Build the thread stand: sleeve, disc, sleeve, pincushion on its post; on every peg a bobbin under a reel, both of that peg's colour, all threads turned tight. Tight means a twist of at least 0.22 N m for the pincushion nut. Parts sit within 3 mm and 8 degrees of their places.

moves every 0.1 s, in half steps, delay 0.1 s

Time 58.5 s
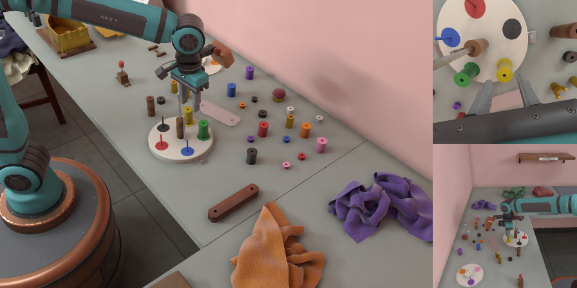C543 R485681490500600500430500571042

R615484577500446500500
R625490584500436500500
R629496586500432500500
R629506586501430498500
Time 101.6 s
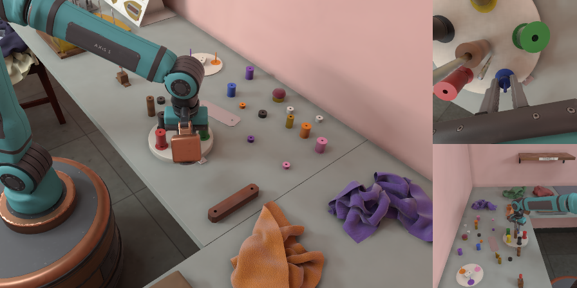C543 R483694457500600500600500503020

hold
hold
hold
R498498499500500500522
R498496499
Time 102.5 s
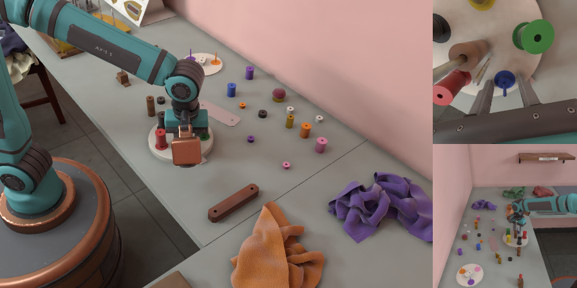C543 R484696457500600500600500503042

R497440501
R499410502500500500510
R507390508
R519388519
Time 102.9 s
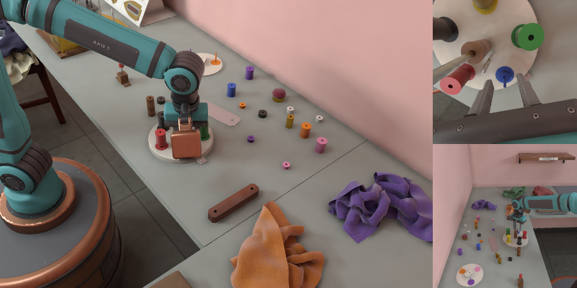C543 R483688457500600500600500503045

R540412535
R560442554
R575474580
R580498606
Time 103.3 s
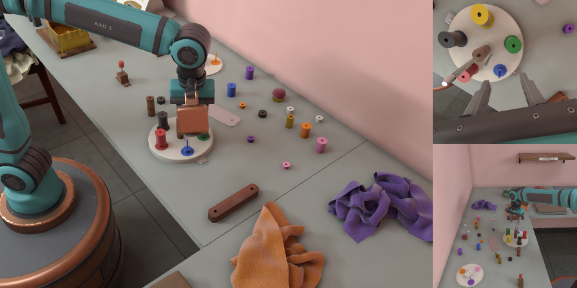C543 R489673461500600499600500503052

R575512628
R567516639
R558518648
R550518653
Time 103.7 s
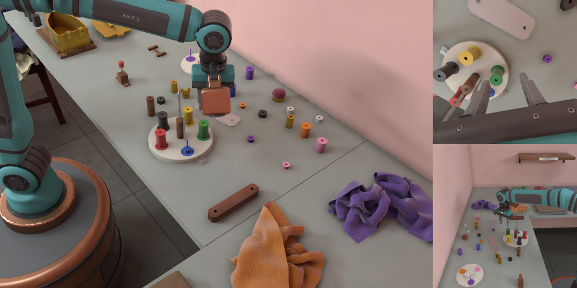C543 R502674480500600499600501503052

R545520655
R540522655
R539526654
R535530648
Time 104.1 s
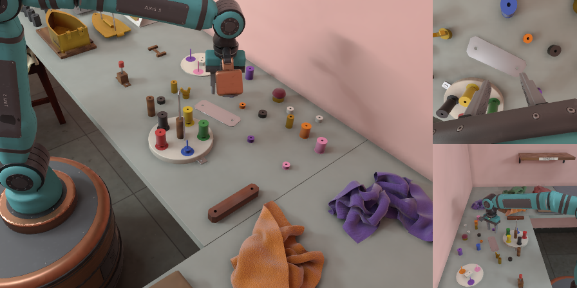C543 R510678504500600499600500503052

R529536629
R524538605
R516536572
R509530543
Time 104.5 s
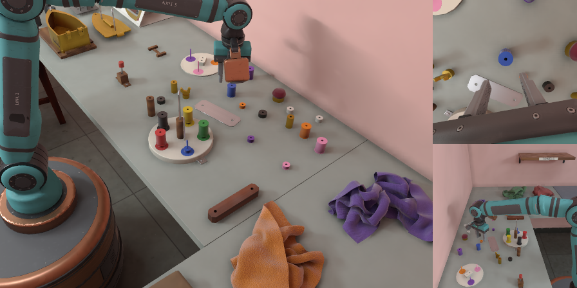C543 R515683525500600499600500503052

R503518520
hold
hold
hold
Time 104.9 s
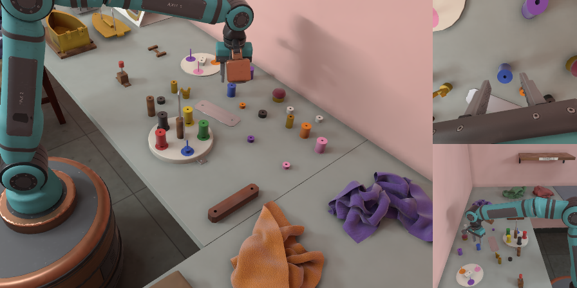C543 R517687531500600499600500503052

hold
R497498501
hold
R497502501
R497512501
R497526501
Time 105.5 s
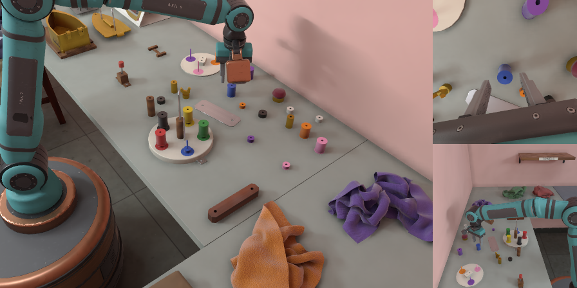C543 R517688531500600500600500503052

R497538501
R498540499
R498532499
R498520499
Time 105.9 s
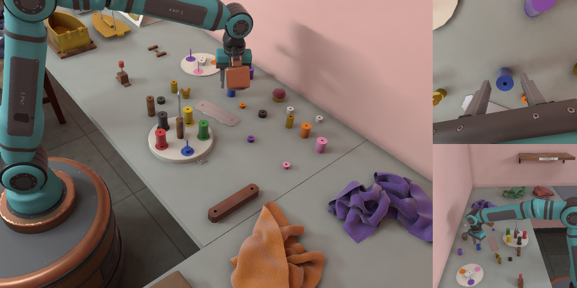C543 R517694531500600500600500503052

R497510501
R497504501501500498460
R497500501501500498460
R497498501500500500460
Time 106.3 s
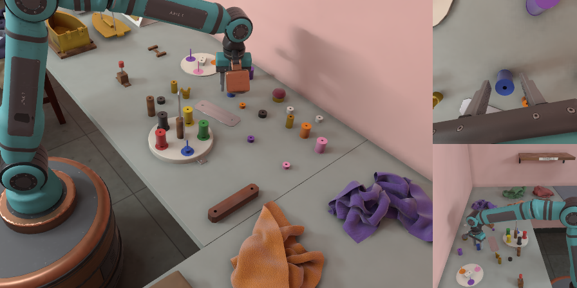C543 R517696531500600500600500503042

R497498501500500500469
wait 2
R498490499
R498478499
R497450494
